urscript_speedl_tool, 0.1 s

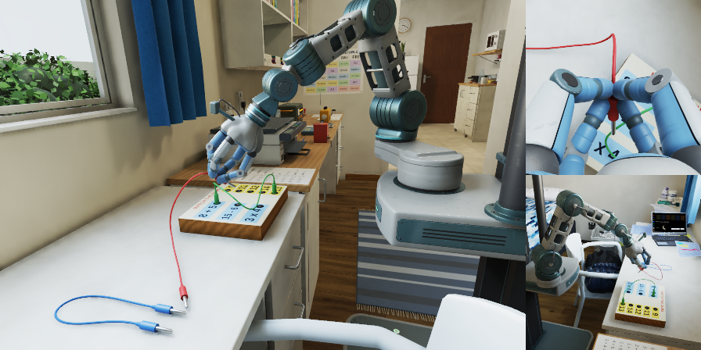R -127 213 722, -63 77 -4, 31 30 90, 12, tips 0 -12 155, 11 0 154, 0 19 157, -19 0 157. Base. Camera 1140, -2 30 95, 100 5 0

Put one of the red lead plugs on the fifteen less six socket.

speedl(in_tool([0.033, 0.088, -0.036, 0.31, 0.57, 0.31]), a=5)
rq_move(255)
set_thumb([0.000, 0.000, 0.000])
set_index([0.000, 0.000, 0.000])
set_middle([0.000, 0.000, 0.000])
set_ring([0.000, 0.000, 0.000])
set_base([0.000, 0.000, 0.00])
